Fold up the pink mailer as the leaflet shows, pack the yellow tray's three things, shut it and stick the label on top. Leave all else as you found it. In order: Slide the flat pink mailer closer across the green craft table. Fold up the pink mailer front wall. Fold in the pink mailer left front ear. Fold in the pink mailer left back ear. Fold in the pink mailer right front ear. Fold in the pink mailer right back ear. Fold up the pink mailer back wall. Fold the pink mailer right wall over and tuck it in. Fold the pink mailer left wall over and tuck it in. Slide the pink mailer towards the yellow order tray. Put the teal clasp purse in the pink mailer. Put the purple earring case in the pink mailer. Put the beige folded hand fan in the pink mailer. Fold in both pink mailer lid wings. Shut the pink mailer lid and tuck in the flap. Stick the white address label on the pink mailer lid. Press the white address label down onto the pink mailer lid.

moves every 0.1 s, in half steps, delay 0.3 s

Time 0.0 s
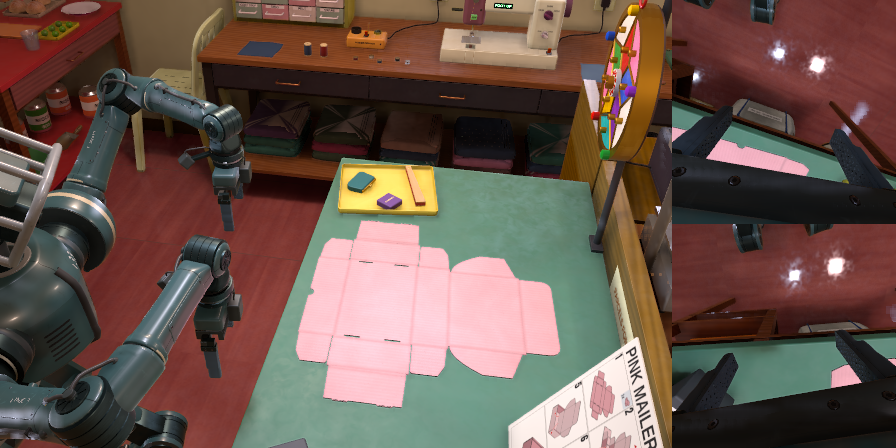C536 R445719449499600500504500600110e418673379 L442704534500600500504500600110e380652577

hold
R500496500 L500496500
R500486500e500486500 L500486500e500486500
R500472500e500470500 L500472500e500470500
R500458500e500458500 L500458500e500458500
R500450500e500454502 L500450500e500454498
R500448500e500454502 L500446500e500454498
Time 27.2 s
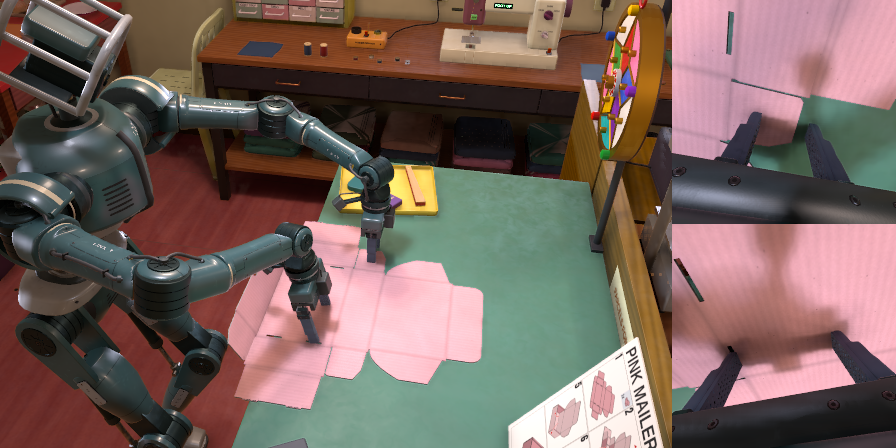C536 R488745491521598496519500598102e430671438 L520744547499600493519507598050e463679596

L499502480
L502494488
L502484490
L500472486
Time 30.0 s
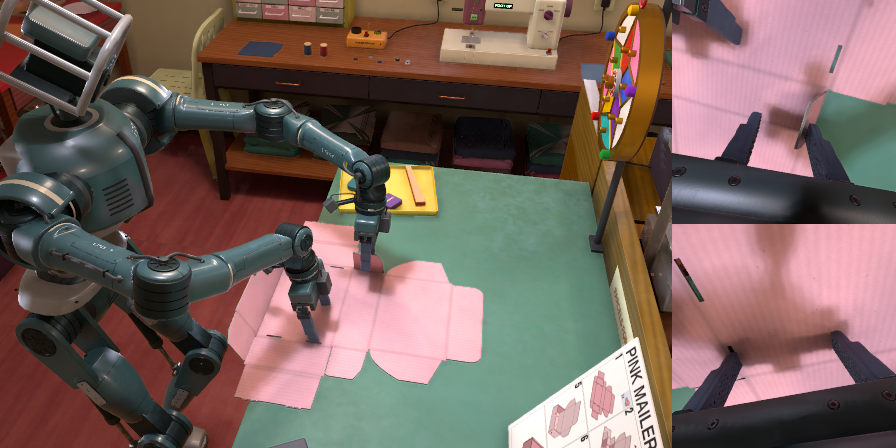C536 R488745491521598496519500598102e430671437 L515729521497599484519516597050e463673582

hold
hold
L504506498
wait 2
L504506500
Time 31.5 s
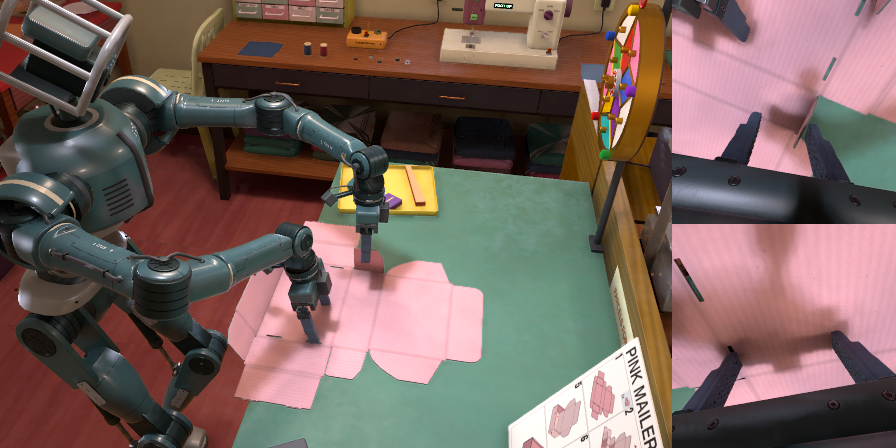C536 R488745491521598496519500598102e430671438 L513723525497599484498515599050e464670588

L462504495498464508500
L460508493500464508500
L462508491500462508500
L462510491500462508500
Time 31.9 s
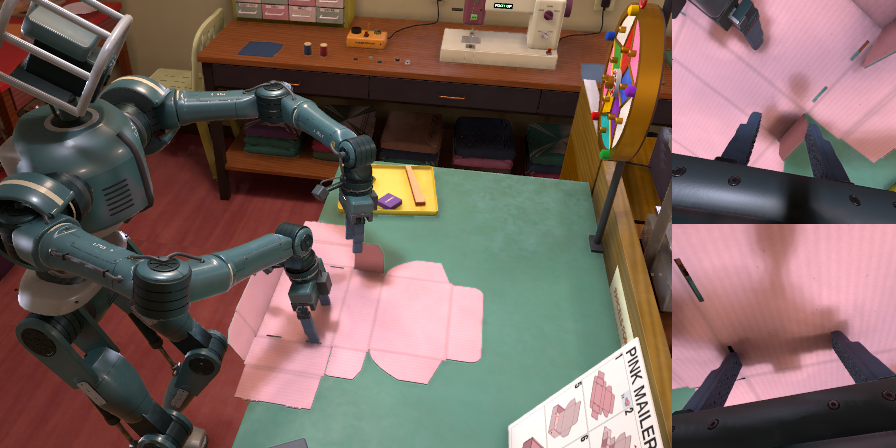C536 R488745491521598496519500598102e430671438 L505720525496599483469515594050e463668596

L464514493500462508530
L466520493500462508500
L468526493500462508500
L472532497500462508500
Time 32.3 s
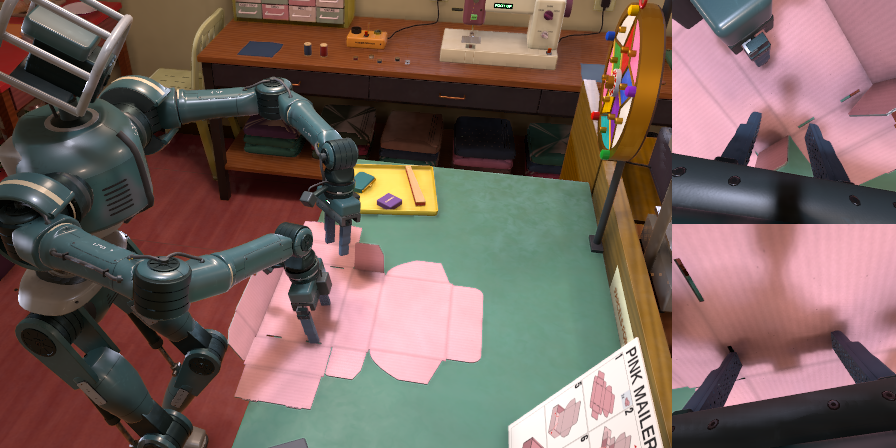C536 R488745491521598496519500598102e430671438 L497721524496598482447513584050e463668599

L478536497500464506500
L480540497500464506500
L482542499498462508500
L484542500498462508500
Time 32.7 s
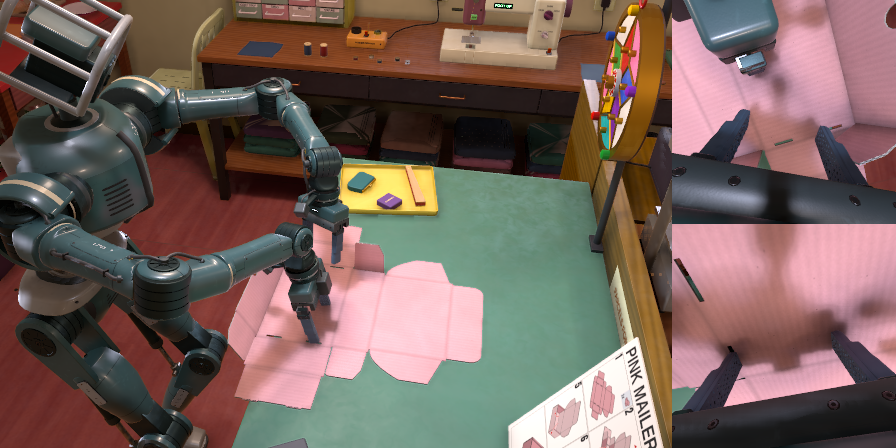C536 R488745491521598496519500598102e430671438 L488726523496598481422509563080e462670602

L486542498500462508500
L484542496500464508500
L484542498500466508500
L492540500500478504500e500510498
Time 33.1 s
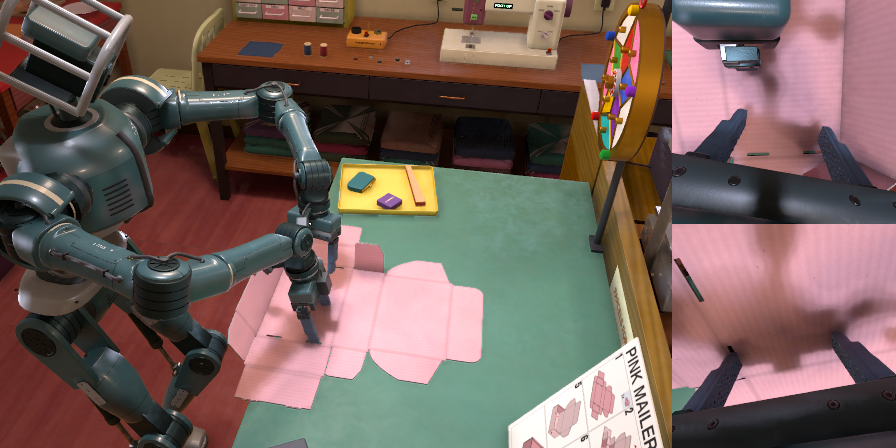C536 R488745491521598496519500598102e430671438 L484735523496598480408504539080e462674604

L500536500
L504534498
L504540500
L504542500
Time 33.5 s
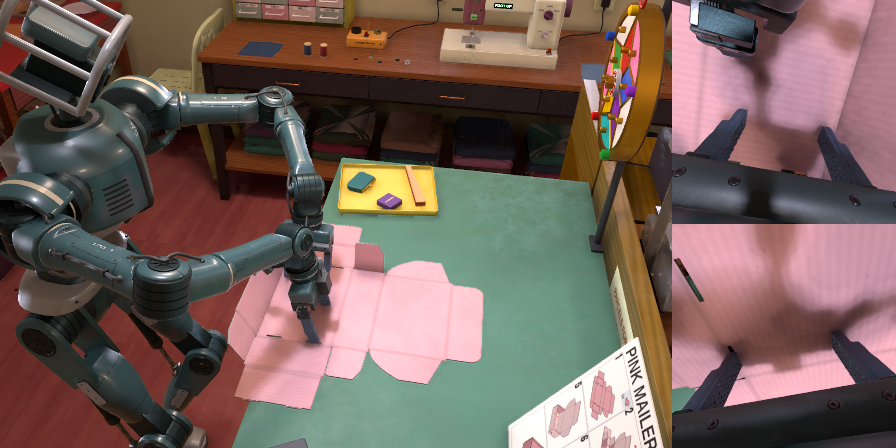C536 R488745491521598496519500598102e430671438 L481742523496598480402500520080e462677604

hold
hold
R470502489
R439474474500500502500
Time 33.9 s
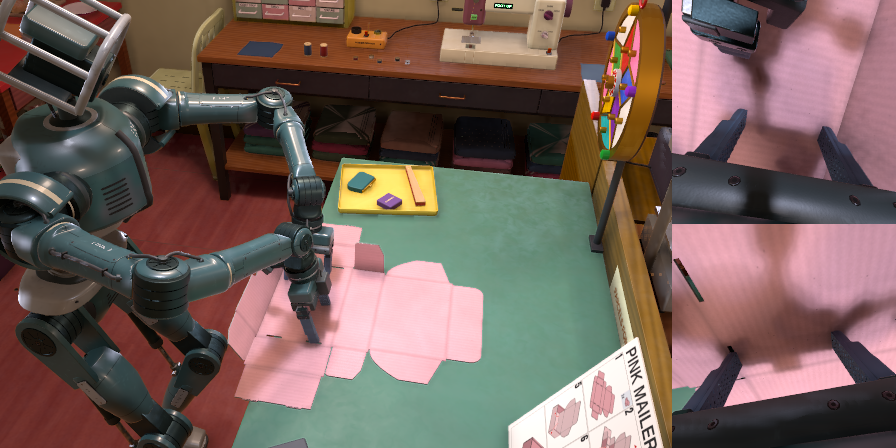C536 R488745491522597496519500598102e430671438 L481743523496598479402500519080e462677604

R430462450
R436472430500500498460
R439490416500500498460
R441500408500500500460
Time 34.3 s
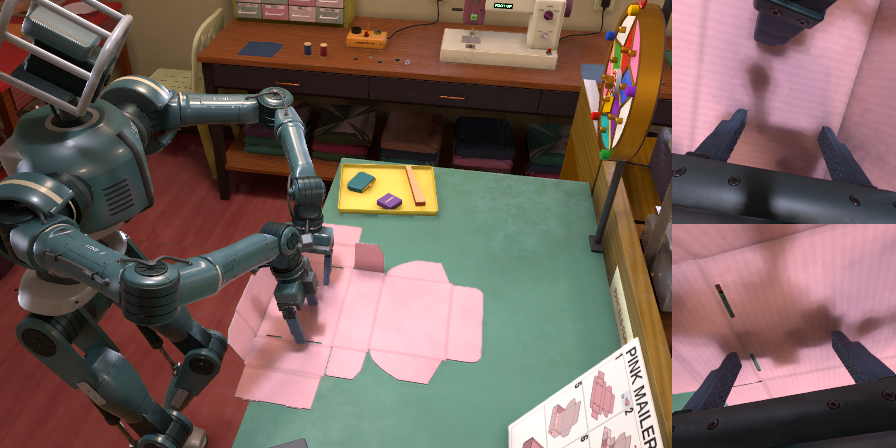C536 R479741487522598496519500598102e426668432 L481743523496598480402500519080e462677604

R443504406500500500460
R441504414500500500460
R426506434498500500460e410496451
R411510459498500500460
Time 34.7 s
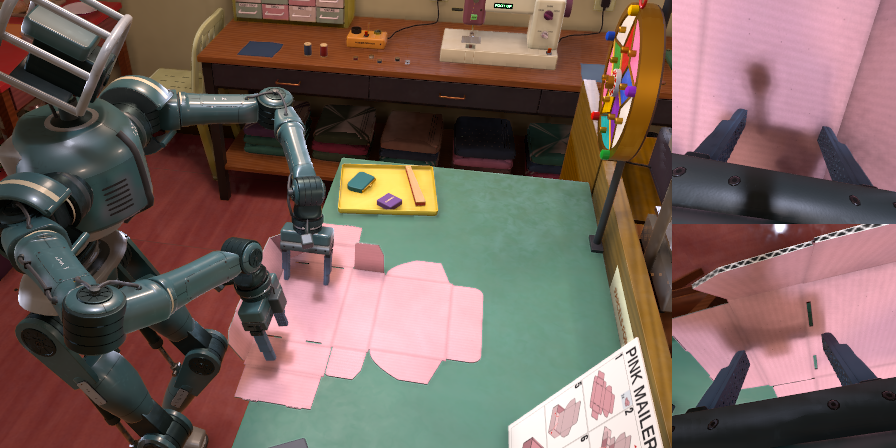C536 R465738469524597496519500598078e411666416 L481743523496598480402500519080e462677604

R404510487500500498460
R406512513500500500460
R433510548498502500463
R474510573
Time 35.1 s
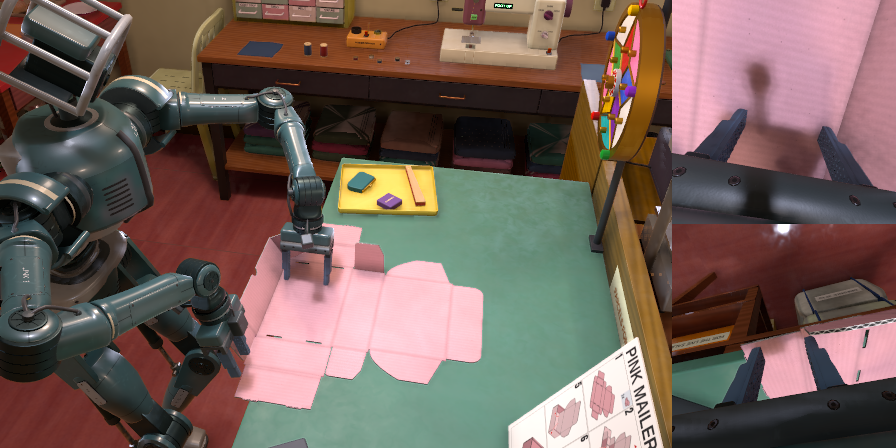C536 R448738457525597495519500598042e391666404 L481743522496598480402500519080e462677604

R532514565500500500500
R575518538500500500500e581500538
R586512505e551492524
R580502486
